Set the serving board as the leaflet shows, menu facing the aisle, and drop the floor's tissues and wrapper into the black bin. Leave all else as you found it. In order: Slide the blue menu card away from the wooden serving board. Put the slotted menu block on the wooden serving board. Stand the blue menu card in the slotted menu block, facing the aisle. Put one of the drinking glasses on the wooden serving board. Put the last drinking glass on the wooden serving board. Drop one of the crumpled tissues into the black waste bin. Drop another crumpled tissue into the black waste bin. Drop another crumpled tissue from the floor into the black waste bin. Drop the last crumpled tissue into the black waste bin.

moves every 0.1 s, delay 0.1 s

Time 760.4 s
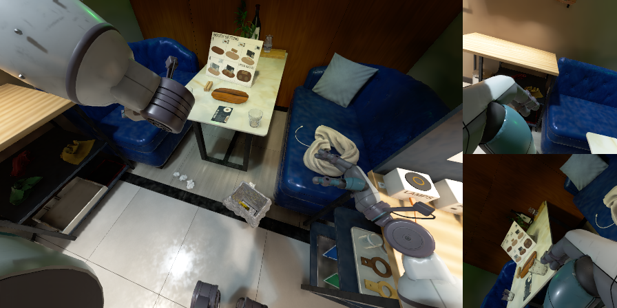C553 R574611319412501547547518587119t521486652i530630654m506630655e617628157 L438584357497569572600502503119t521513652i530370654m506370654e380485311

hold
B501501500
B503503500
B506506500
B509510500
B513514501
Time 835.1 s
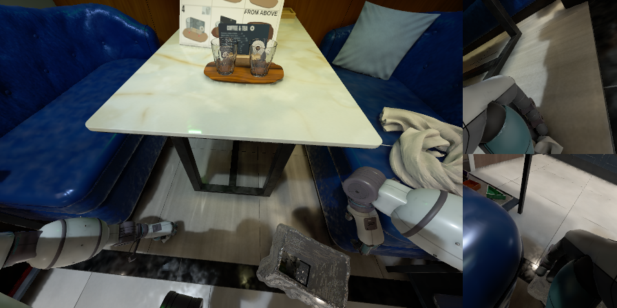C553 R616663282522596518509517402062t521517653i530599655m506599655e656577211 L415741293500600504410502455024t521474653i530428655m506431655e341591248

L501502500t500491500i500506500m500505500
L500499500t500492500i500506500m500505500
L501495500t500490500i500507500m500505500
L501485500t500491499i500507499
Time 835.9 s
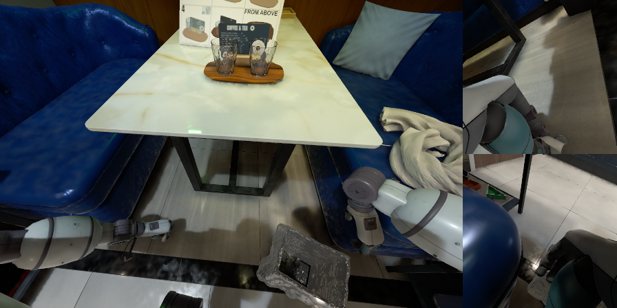C553 R616663282522596518509517402062t521517653i530599655m506599655e656577211 L415729293501600505410503456000t521458654i530440654m506440655e336582246

L500482500t500493499
L501491500t501490497i500505498m500502498
L500497500t501484495i499510497m500504498
Lt502478493i499513495m501505497
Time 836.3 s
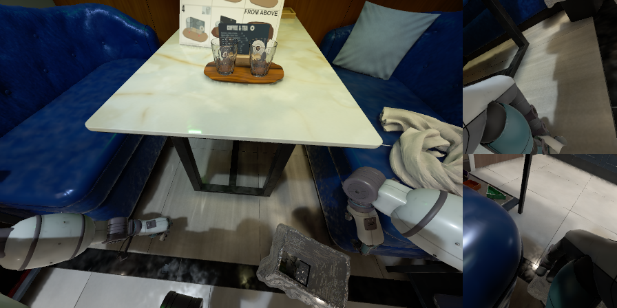C553 R616663282522596518509517402062t521517653i530599655m506599655e656577211 L415724293501600505410503456000t521456654i530439654m506442653e335579246

hold
hold
hold
L509495499499500499500
L520490499498500497500
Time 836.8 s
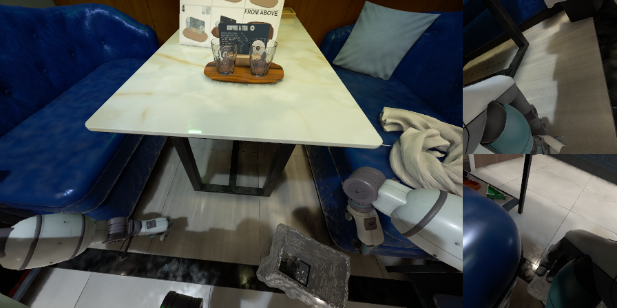C553 R616663282522596518509517402062t521517653i530599655m506599655e656577211 L416724293501600504410503456000t521455654i530438655m507442653e335578247

L532484499496500495500
L539481498495499494500
L544478497495499494500
L547477495495500493500
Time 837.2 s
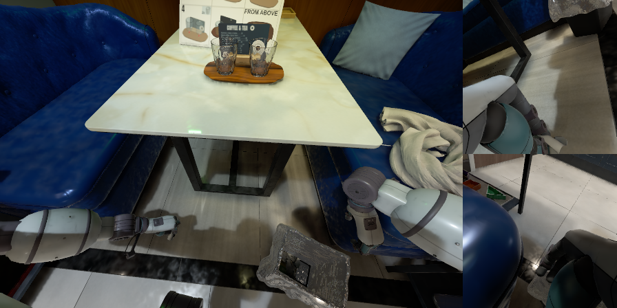C553 R616663282522596518509517402062t521517653i530599655m506599655e656577211 L432716292509600499411507455000t521455654i530438655m507442653e336578252

L548475497495500493500
L548475496495500493500
L548475494495501494500
L548475494496501494500
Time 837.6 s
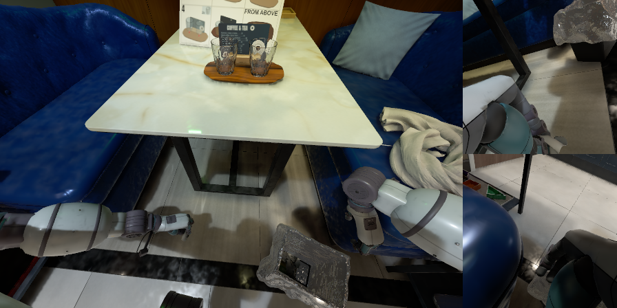C553 R616663282522596518509517402062t521517653i530599655m506599655e656577211 L452706290518598492412512454000t521455654i530438655m507442653e339580258

L547475494497502495500
L547474492497502495500
L547473492498502496500
L547474490498503496500
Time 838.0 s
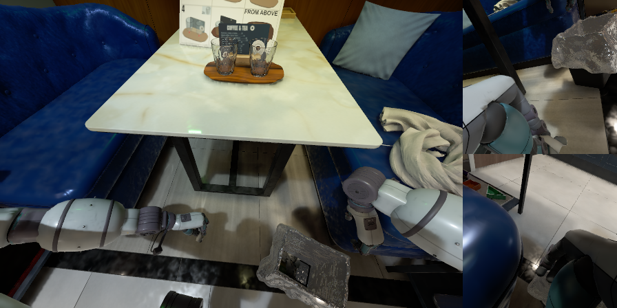C553 R616663282522596518509517402062t521517653i530599655m506599655e656577211 L474694286524596487411516457000t521455654i530438655m507442653e343585261

L547473490499504497500
L547472490500504498500
L546472488500504498500
L546472487500504498500
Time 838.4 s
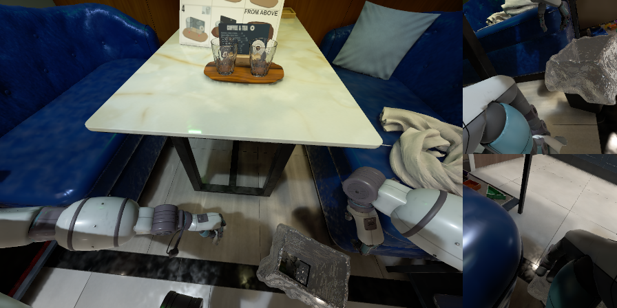C553 R616663282522596518509517402062t521517653i530599655m506599655e656577211 L491684282526595485410518461000t521455654i530438655m507442653e349594264

L546473487501505499500
L547474487501505499500
L548476486501505499500
L549478486501505499500
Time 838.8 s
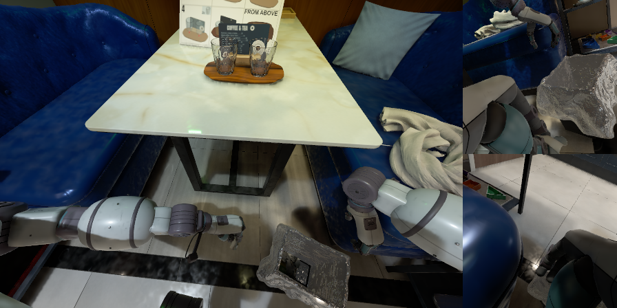C553 R616663282522596518509517402062t521517653i530599655m506599655e656577211 L513672275526595485407520469000t521455654i530438655m507442653e360606269

L550481485501505499500
L551483485501504498500
L551486485501504499500e547531514
L551489485500505499500e550529515
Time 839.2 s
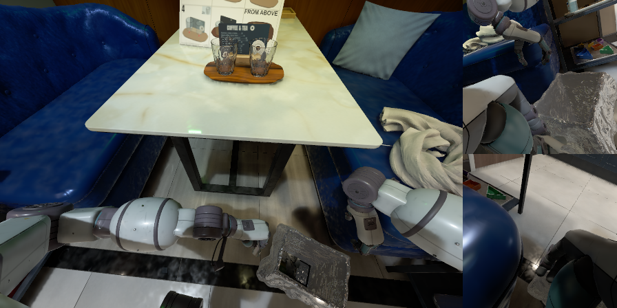C553 R616663282522596518509517402062t521517653i530599655m506599655e656577211 L532666270526595484406522474000t521455654i530438655m507442653e378619274

L552492485500505499500e552527512
L553494484500504498500e553526507
L553497484500504498500
L552499484500504498500
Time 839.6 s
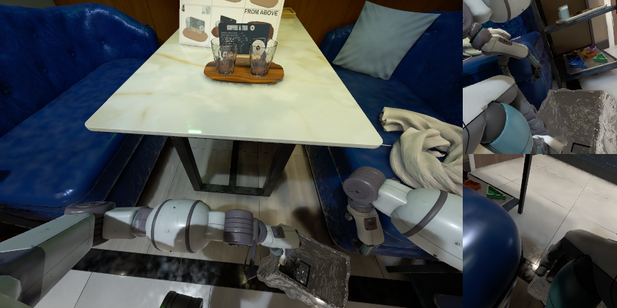C553 R616662282522596518509517402062t521517653i530599655m506599655e656577211 L554663263527595482405523480000t521455654i530438655m507442653e400630278

L547500486500503498500
L541501488500503498500
L531501491
L521501494500501499500
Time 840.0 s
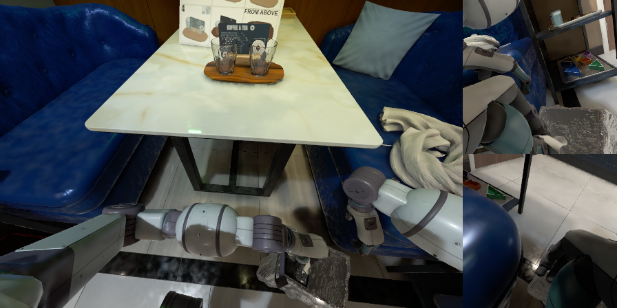C553 R616663282522596518509517402062t521517653i530599655m506599655e656577211 L572663258528594481404525485000t521455654i530438655m507442653e418635279

L510501496
hold
hold
hold
L500499500t502484494i499509496m500500499
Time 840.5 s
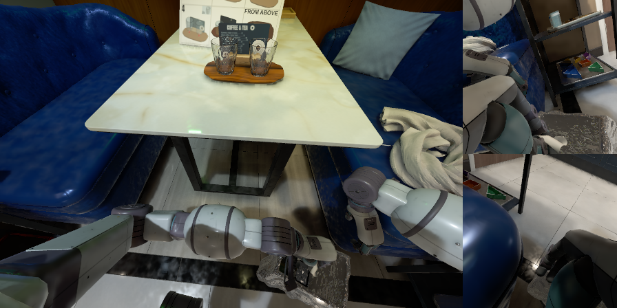C553 R616662282522596518509517402062t521517653i530599655m506599655e656577211 L574664257528594481404525485000t521455654i530438655m507442653e420636279

Lt501501498i500488502m499483502
L500498500t500521500i500472502m499469504
L499498501t501526500i500465501m499468502
L496500502t500526500i499473498m500480499
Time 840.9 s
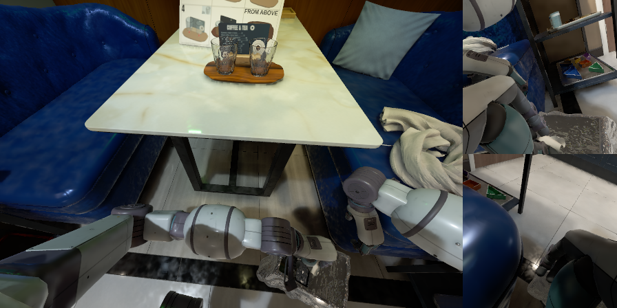C553 R616663282522596518509517402062t521517653i530599655m506599655e656577211 L573663257528594481404525485035t521471654i530417657m506415657e420636279

L491502504499499500500t500513500i500485498m500487498
L481505507499498499500t500504500i500493499m500492499
L471508512498496499500
L460511516498495499500
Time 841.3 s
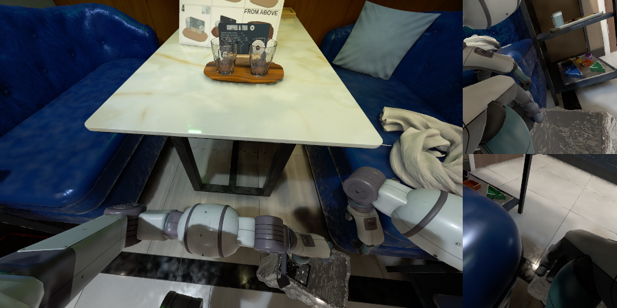C553 R616663282522596518509517402062t521517653i530599655m506599655e656577211 L566665260529594480405526481062t521483654i530401655m506401655e412634278

L453512519498494499500
L448513521498494498500
L447514521497493498500
L447514521497493499500
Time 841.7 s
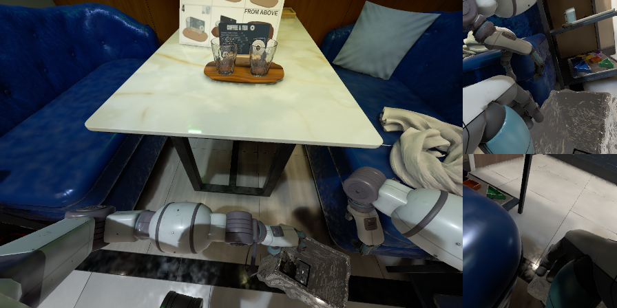C553 R616662282522596518509517402062t521517653i530599655m506599655e656577211 L546670269534592480408528472062t521483654i530401655m505401654e389626273

L448515520497493499500
L448516521498494499500
L448518520498494500500
L449520519498494501500
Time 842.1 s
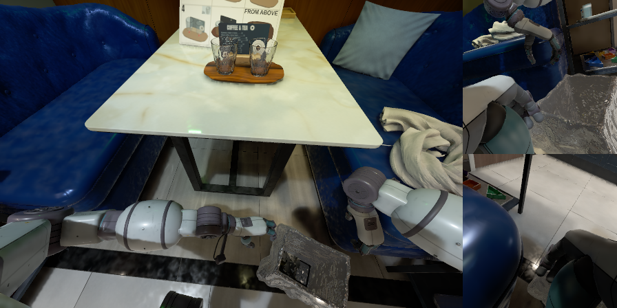C553 R616662282522596519509517402062t521517653i530599655m506599655e656577211 L524676277537591480411528463062t521483654i530401655m505401654e369614269

L450521518499494501500
L450522518500494501500
L450523517499494501500
L451525516499494502500
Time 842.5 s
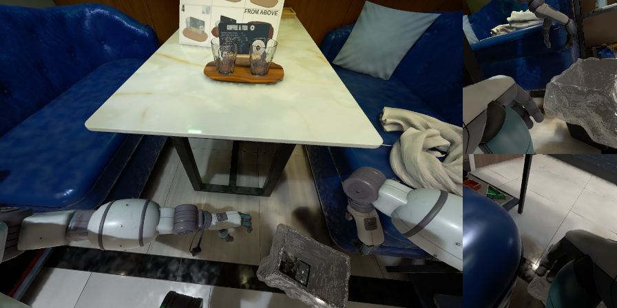C553 R616662282522596519509517402062t521517653i530599655m506599655e656577211 L501686286537591482415526454062t521483654i530401655m505401654e355603264

L452526515500494503500
L452527514501495504500
L451526514501495504500
L450525513501495504500
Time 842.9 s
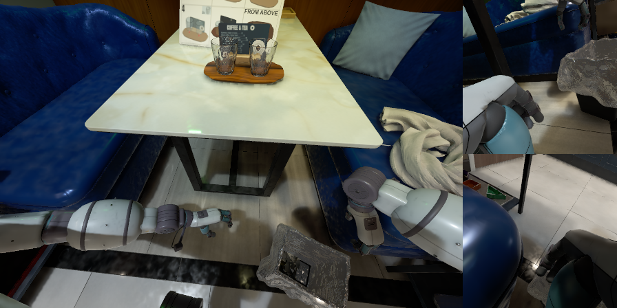C553 R616662282522596518509517402062t521517653i530599655m506599655e656577211 L483696291535593485417523449062t521483654i530401655m505401654e348594261

L449523512502496505500
L449522510502497505500
L449521508502497506500
L447520506503497506500
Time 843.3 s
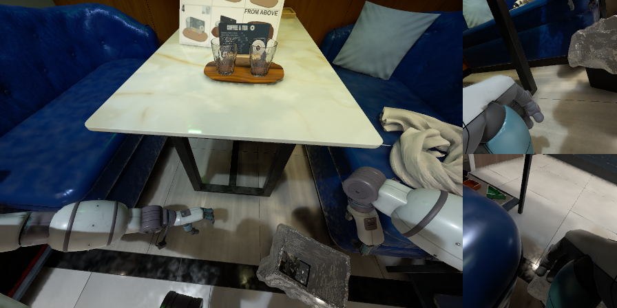C553 R616663282522596518509517402062t521517653i530599655m506599655e656577211 L459706296528595490419518444062t521483654i530401655m505401654e342587257

L447518505503498507500
L446516504503498507500
L446515503504498507500
L446515501504499508500
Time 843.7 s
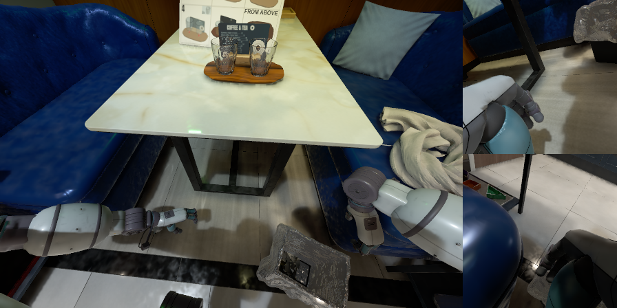C553 R616663282522596518509517402062t521517653i530599655m506599655e656577211 L436713297519598495419513443062t521483654i530401655m505401654e337580252

L446515501504499508500
L446515503504499508500
L446515501503499508500
L446515502503499508500
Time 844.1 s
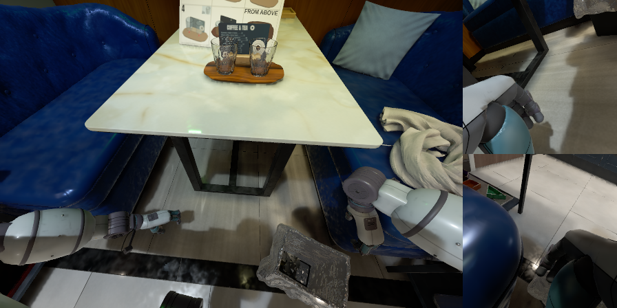C553 R616662282522596519509517402062t521517653i530599655m506599655e656577211 L413719298508600500419507442062t521483654i530401655m505401654e333576246

L447516502504499508500
L455525501504499507500
L466533500502499505500
L482537501501500503500
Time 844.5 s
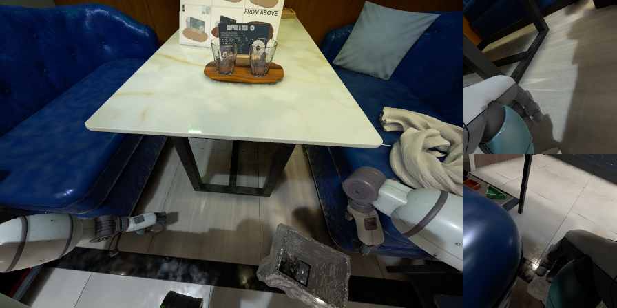C553 R616662282522596518509517402062t521517653i530599655m506599655e656577211 L396731299500600504419503441062t521483654i530401655m505401654e333578242

L494535501
L500529500
L500521500
L501512500
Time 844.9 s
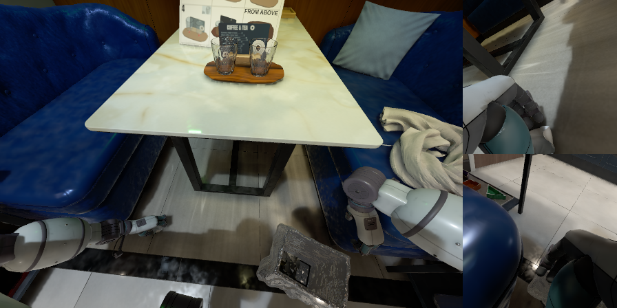C553 R616662282522596518509517402062t521517653i530599655m506599655e656577211 L395741299500600504419502441063t522484654i530401655m505401654e338587243

hold
hold
hold
L500502499t500494500i500504500m500504500
Lt500492500i500505500m500505500
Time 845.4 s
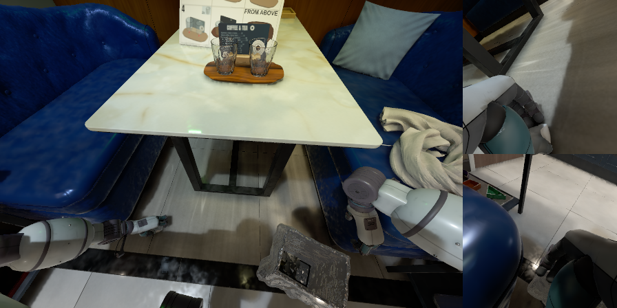C553 R616663282522596518509517402062t521517653i530599655m506599655e656577211 L395741299499600504419502441061t522483654i530402655m506403654e338588243

Lm500505500
Li500505500m500505500
L501503500i500505500m500505500
Li500505500m500505500
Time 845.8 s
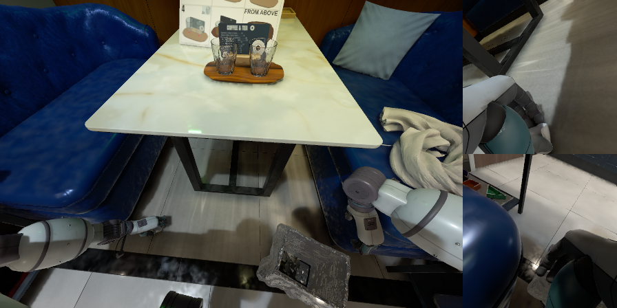C553 R616663282522596518509517402062t521517653i530599655m506599655e656577211 L395741299499600504419501441055t522482654i530405655m506409654e338588243

Li500506500m500505500
Lt500493499i500506500m500505500
Li500506499m500505500
Lt500494499i500507499m500505500
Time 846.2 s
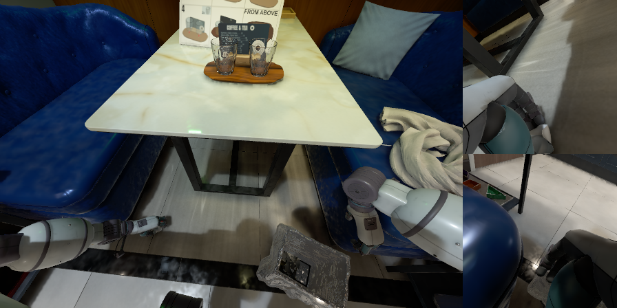C553 R616663282522596518509517402062t521517653i530599655m506599655e656577211 L395741299499600504419502441047t521478653i530408655m506415654e338588243

Lt500494500m500505500
Li500504500m500505500
Lt500495500i500504500m500505500
Lt500494500i500504500m500505500
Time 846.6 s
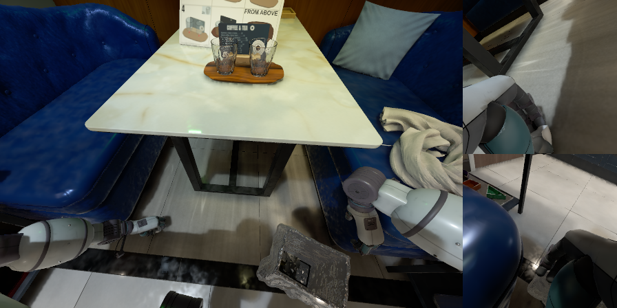C553 R616663282522596518509517402062t521517653i530599655m506599655e656577211 L395741299499600504419501441039t521476654i530413655m506421655e338588243

Lt500493500i500505500m500505500
Lt500492500i500505500m500505500
Lt500491499i500505500m500505500
L501503500501500499500t500490499i500506500m500505500
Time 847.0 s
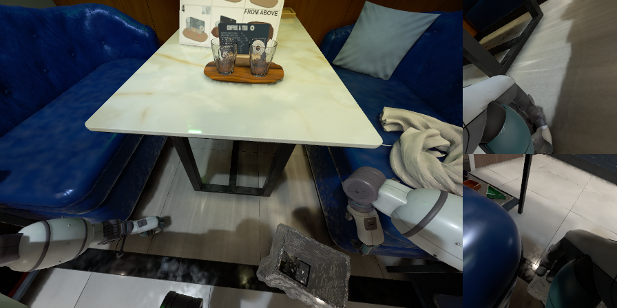C553 R616663282522596518509517402062t521517653i530599655m506599655e656577211 L395741299499600504419501441031t521474654i530417655m506427655e338588244

Lt500490499i500506500m500505500
Li500507500m500505500
Lt500494500i500508499m500506500
Lt500495500i500509499m500506500
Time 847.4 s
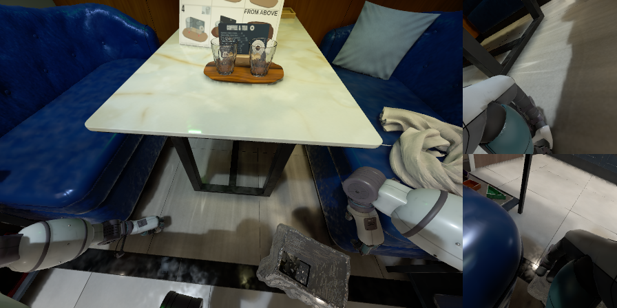C553 R616663282522596518509517402062t521517653i530599655m506599655e656577211 L395741300500600505419503441017t521464653i530421656m506434655e338588243

L499500498t500495500i500509499m500506500
L499495498t500494500i500508499
L501485500t500495500i500506500
L500476501t500495500i500505500
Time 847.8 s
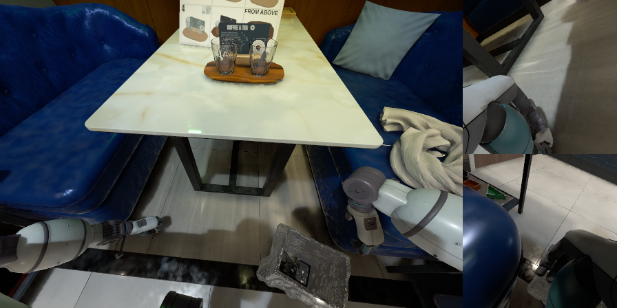C553 R616662282522596518509517402062t521517653i530599655m506599655e656577211 L395739299499600505419502441003t521458653i530431655m506439655e337586242

L500470501t500494500i500506500
L500469499t500494500i500506500
L500474500t500494500i500506499
L500482500t500494500
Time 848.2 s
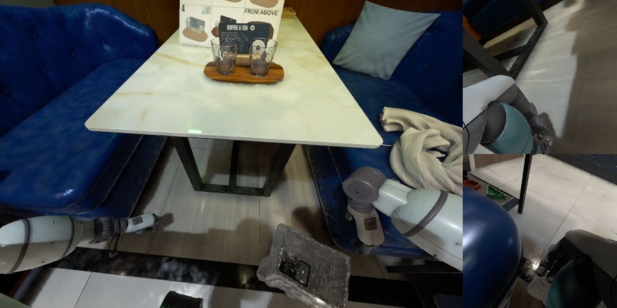C553 R616663282522596519509517402062t521517653i530599655m506599655e656577211 L395727299499600505419502441000t521454654i530436655m506439655e332576241

L501491500t500496499
Lt501489496i499508497m500503498
L500500500t502483494i499513495m501505497
Lt502478492i499515494m501506497
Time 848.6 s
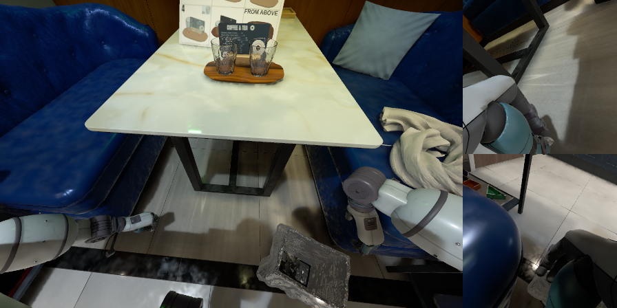C553 R616662282522596518509517402062t521517653i530599655m506599655e656577211 L395724299499600505419502441000t521453654i530436655m506440654e332574241

hold
hold
L510496499499500499500
L522492497498501497500
L535486496498502496500
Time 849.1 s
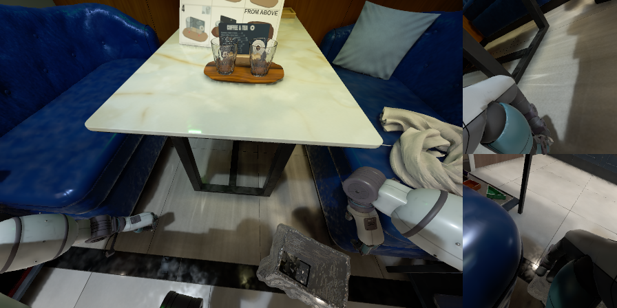C553 R616662282522596518509517402062t521517653i530599655m506599655e656577211 L399723298501600504419503442000t521453654i531437655m506441654e332574242

L543483495497502495500
L549481494496502495500
L551480495496503494500
L552480494496503494500
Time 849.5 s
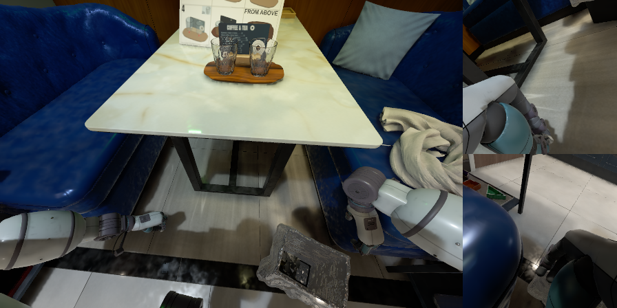C553 R616662282522596518509517402062t521517653i530599655m506599655e656577211 L416716296507600500417506444000t521453654i531437655m506441654e333574246

L552480495496503494500
L553480494496502494500
L552479494496502494500
L552479493496503494500
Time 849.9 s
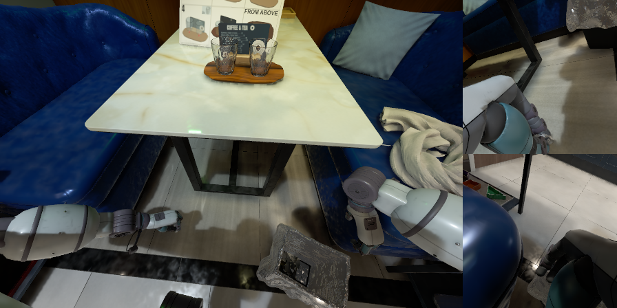C553 R616662282522596518509517402062t521517653i530599655m506599655e656577211 L441707293516598493416510447000t521453654i531437655m506441654e335577252

L551478494497504494500
L552478493498503495500
L552477492498503496500
L551476492498504496500
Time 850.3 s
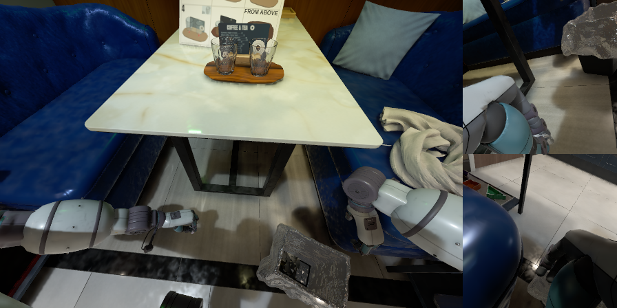C553 R616663282522596518509517402062t521517653i530599655m506599655e656577211 L460699291521597490414514450000t521453654i531437655m506441654e340582257

L551475493498504496500
L551475492499504497500
L550474491500504498500
L550473490500505498500
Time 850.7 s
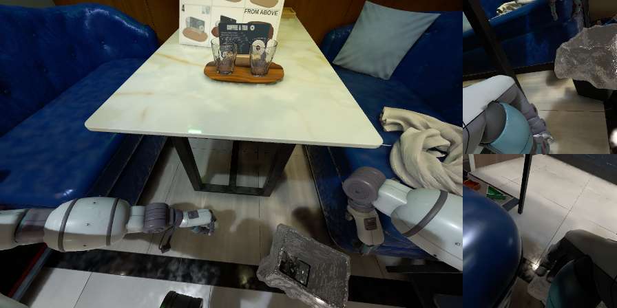C553 R616662282522596518509517402062t521517653i530599655m506599655e656577211 L484687287525596486412516456000t521453654i531437655m506441654e346592261

L550473490500505499500
L550473490501505499500
L550473489501505500500
L550474488501505499500
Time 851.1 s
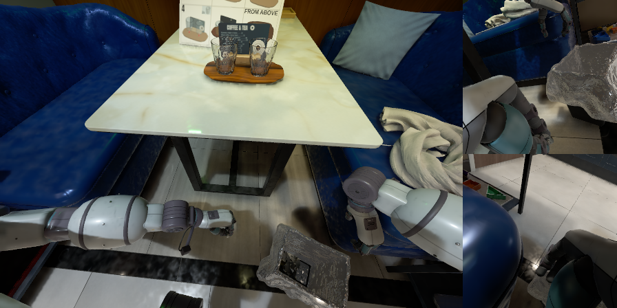C553 R616662282522596518509517402062t521517653i530599655m506599655e656577211 L505676283524596485409517462000t521453654i531437655m506441654e356604266

L551477486501505499500
L551480485501505499500
L553482484501505499500
L553485484501505499500
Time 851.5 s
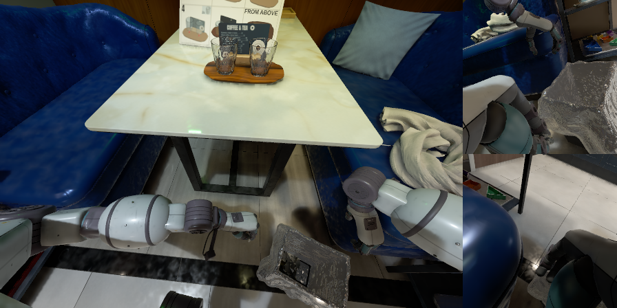C553 R616662282522596518509517402062t521517653i530599655m506599655e656577211 L526667276524596485407519469000t521453654i531437655m506441654e373618271

L553488482500506498500
L553492481500505498500
L553494480500505497500
L553497479500505497500
